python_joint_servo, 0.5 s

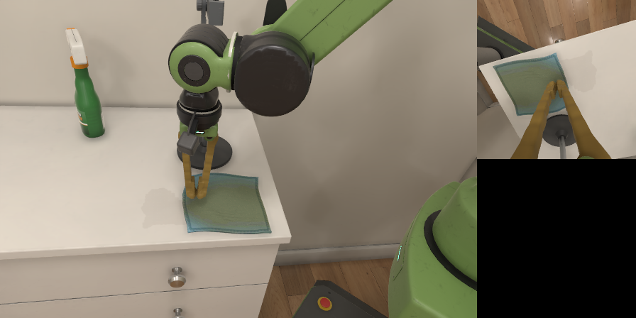R joints -29 18 142 -1 89 77, 517 258 45, 1 0 -100, 75 67 0, 0. Torso joints 169. Camera 221 599 491, 41 -66 -63, -80 -60 10
arm.servo_j([-0.504, 0.311, 2.482, -0.011, 1.553, 1.345])
arm.gripper.move(0.000)
torso.move(0.169)

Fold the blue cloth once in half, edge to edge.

arm.servo_j([-0.509, 0.361, 2.504, -0.011, 1.554, 1.351])
arm.gripper.move(0.030)
